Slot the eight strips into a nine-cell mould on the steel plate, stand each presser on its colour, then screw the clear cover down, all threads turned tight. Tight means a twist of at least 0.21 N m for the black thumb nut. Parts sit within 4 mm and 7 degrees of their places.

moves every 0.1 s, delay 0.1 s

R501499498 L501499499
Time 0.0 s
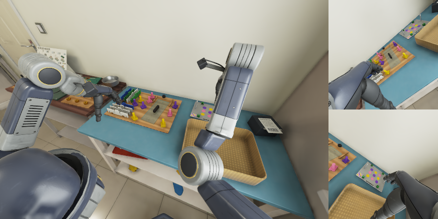C541 R559577355500600500541500591096t515488623i521606624m504606625r487607622l472604602e525581284 L444581342500600500459500409096t515512623i521394624m504394625r487393622l472396602e389583283 E524541

B501501503
L500499498 B505505511
B509510523
B513515534
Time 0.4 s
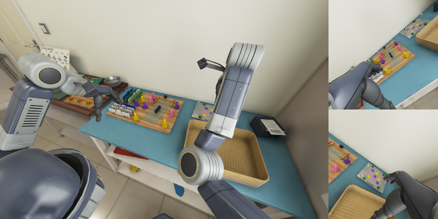C541 R559576355500600500541500591096t515488623i521606624m504606625r487607622l472604602e525581284 L443580342500600500459500409096t515512623i521394624m504394625r487393622l472396602e389583285 E524541

B517520544
R498500500 B521524553
B523528561
B525530567
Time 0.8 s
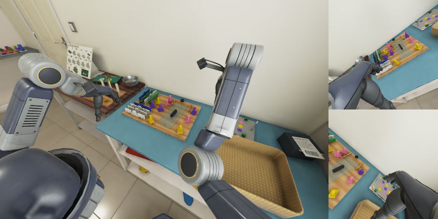C541 R559577355500600500541500591096t515488623i521606624m504606625r487607622l472604602e526581282 L443581342500600499459500409096t515512623i521394624m504394625r487393622l472396602e391583284 E524541

B527533572
B528534576
B528535577
B528535576
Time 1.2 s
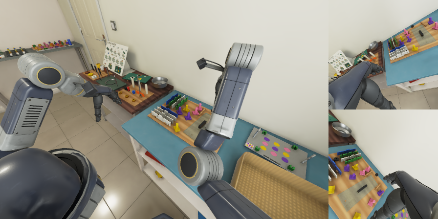C541 R559577355500600500541500591096t515488623i521606624m504606625r487607622l472604602e527581281 L443581342500600499459500409096t515512623i521394624m504394625r487393622l472396602e392583284 E524541

B527534574
B526532571
B525530566
B522526559
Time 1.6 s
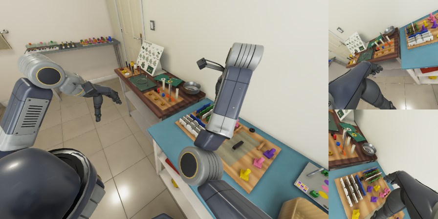C541 R559577355500600500541500591096t515488623i521606624m504606625r487607622l472604602e527581281 L444581342500600499459500409096t515512623i521394624m504394625r487393622l472396602e392583283 E524541

B519522551
B516518542
B512514531
B508509520
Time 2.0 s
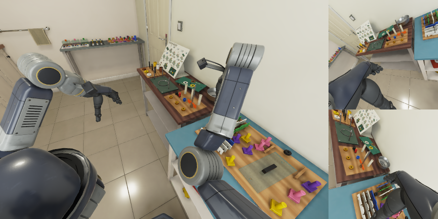C541 R559577355500600499541500591096t515488623i521606624m504606625r487607622l472604602e525581283 L444581341500600499459500409096t515512623i521394624m504394625r487393622l472396602e390583283 E524541

B504504509
hold
hold
hold
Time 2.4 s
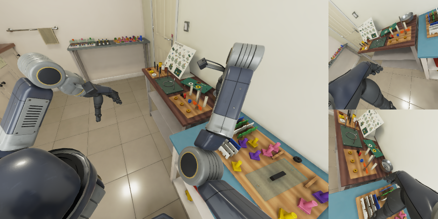C541 R559577355500600500541500591096t515488623i521606624m504606625r487607622l472604602e525581284 L444581341500600499459500409096t515512623i521394624m504394625r487393622l472396602e390583283 E524541

hold
hold
hold
hold
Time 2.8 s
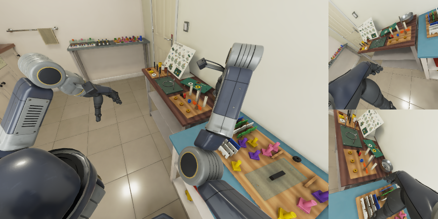C541 R559577355500600500541500591096t515488623i521606624m504606625r487607622l472604602e525581284 L444581342500600499459500409096t515512623i521394624m504394625r487393622l472396602e389583283 E524541

hold
E496500
E479501
E451502
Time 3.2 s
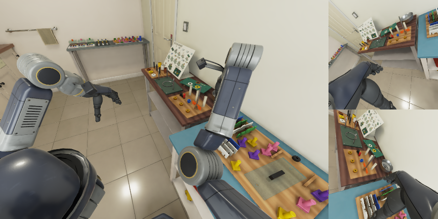C541 R558577355500600500541500591096t515488623i521606624m504606625r487607622l472604602e524581284 L443581342500600500459500409096t515512623i521394624m504394625r487393622l472396602e389583283 E524541

E419503
E390504
E367505
E353506
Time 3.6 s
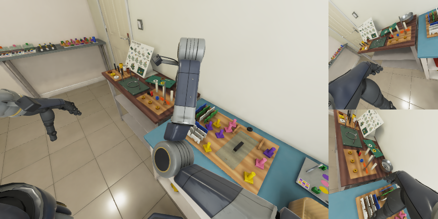C542 R519577367500600500512500599096t515488623i521606624m504606625r487607622l472604602e507580289 L413581320500600500488500401096t515512623i521394624m504394625r487393622l472396602e378583248 E507542

E349506
E356505
E373505
E398504
